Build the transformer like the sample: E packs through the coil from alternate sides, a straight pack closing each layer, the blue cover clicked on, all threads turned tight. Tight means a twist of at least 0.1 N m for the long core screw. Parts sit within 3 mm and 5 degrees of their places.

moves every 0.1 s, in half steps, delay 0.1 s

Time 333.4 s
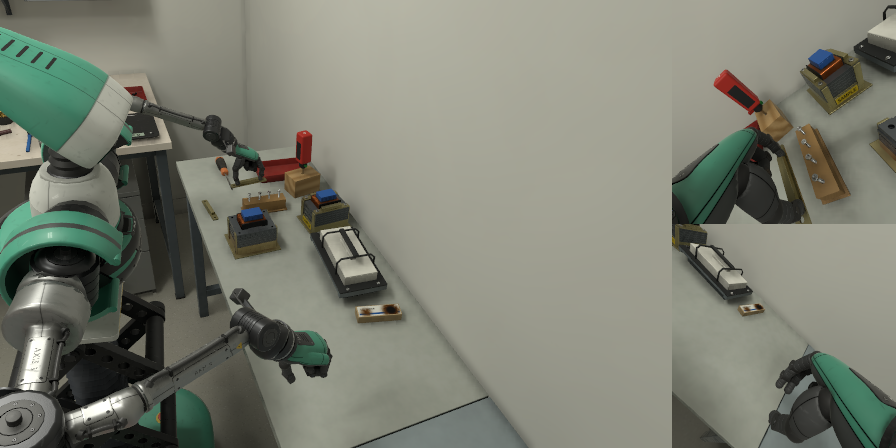C536 R499699407500600500584500554030t515525624i524569626m506570625r490540566l478539559e419643334 L445719606500600501413500451042t515491624i515413625m506455563r490457556l478458551e344643580

L513466400500506500500
L513468400498506499500
L513468400498506499500
L513478400499506502500
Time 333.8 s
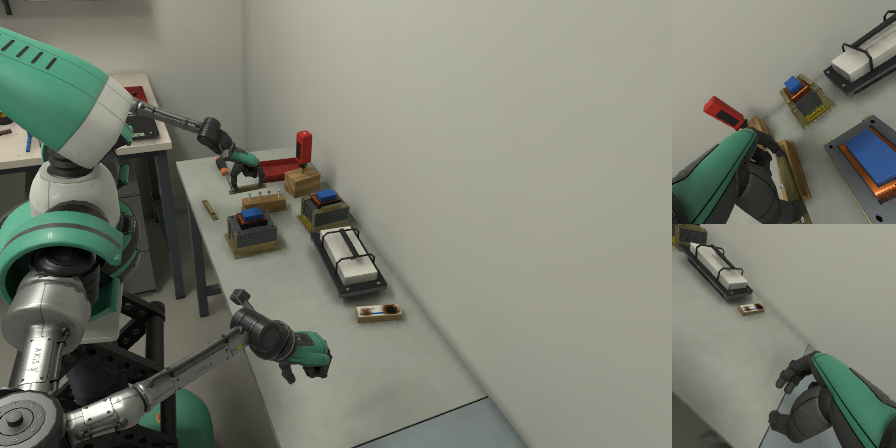C536 R499699407500600500584500554030t515525624i524569626m506570625r490540566l478539559e419643334 L448711582500600500410500455042t515491624i515413625m506455563r490457556l478458551e343642579

L512490402499506502500
L509514432
L505536469
L501532494500502500500
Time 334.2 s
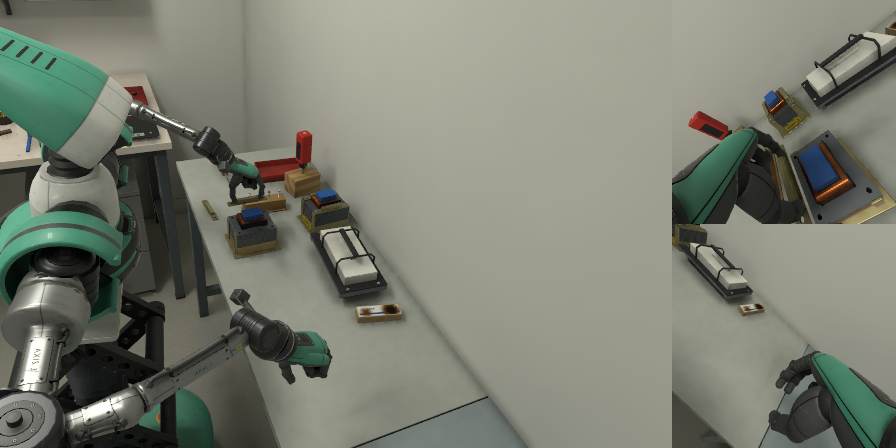C536 R499699407500600500584500554030t515525624i524569626m506570625r490540566l478539559e419643334 L449714570500600500410500457042t515491624i515413625m506455563r490457556l478458551e347643581

L499514502
L499500502
hold
hold
